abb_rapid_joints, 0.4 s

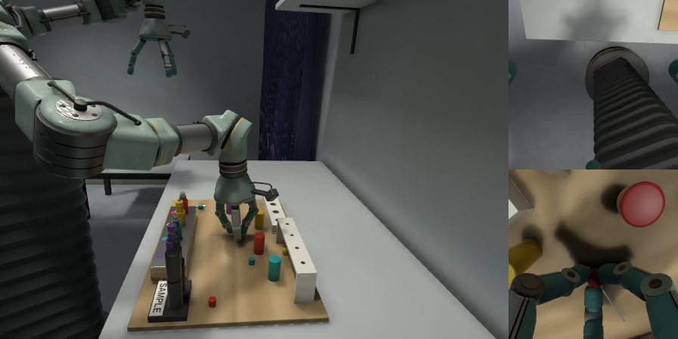R joints 21 62 -27 90 93 -95 -134, 439 -498 27, 12 2 -99, -99 8 -11, 10, tips 0 -13 146, 12 7 146, -11 7 146. L joints 106 10 -85 92 -114 119 -46, 452 -25 360, 0 0 -100, 0 -100 0, 142, tips 0 82 147, 71 -41 147, -71 -41 147. Torso joints 481. Base. Camera 76 -1011 400, 58 74 -33, 79 -61 4
T_ROB_R: MoveAbsJ [21.3,62.1,-27.5,89.6,92.6,-95.3,-134.4], vmax, fine, tool0;
T_ROB_R: g_MoveTo 10.4;
T_ROB_R: Set_thumb [0.0,-12.6,146.3];
T_ROB_R: Set_index [12.0,7.1,146.2];
T_ROB_R: Set_middle [-11.1,6.8,145.7];
T_ROB_L: MoveAbsJ [106.0,9.7,-85.3,92.3,-114.3,119.0,-46.0], vmax, fine, tool0;
T_ROB_L: g_MoveTo 142.1;
T_ROB_L: Set_thumb [0.0,82.0,146.6];
T_ROB_L: Set_index [71.1,-41.1,146.5];
T_ROB_L: Set_middle [-71.1,-41.1,146.5];
Set_torso [480.8];
Set_base [0.0,0.0,0.0];

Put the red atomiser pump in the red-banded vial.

T_ROB_R: MoveAbsJ [17.0,67.4,-26.8,106.2,81.6,-93.1,-119.6], vmax, fine, tool0;
T_ROB_R: g_MoveTo 0.0;
T_ROB_R: Set_thumb [0.0,2.5,137.8];
T_ROB_R: Set_index [-6.2,-4.0,134.0];
T_ROB_R: Set_middle [6.7,-4.1,133.9];
T_ROB_L: MoveAbsJ [106.0,9.7,-85.2,92.4,-114.3,119.0,-46.0], vmax, fine, tool0;
Set_base [0.0,-0.1,0.0];
